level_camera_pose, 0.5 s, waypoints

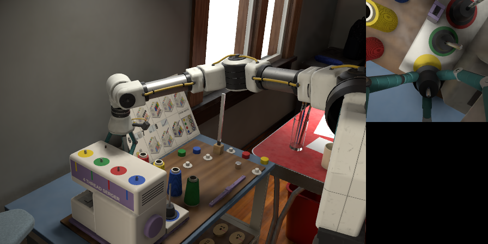R -174 754 1149, 0 100 -1, -60 -1 -80, 30, tips 0 -20 198, 20 12 199, -18 11 198. Base. Camera 1668, 2 44 90, 100 -4 0
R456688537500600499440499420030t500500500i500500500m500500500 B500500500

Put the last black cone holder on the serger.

R456706537499600499440499420016t500510497i482491494m516494495
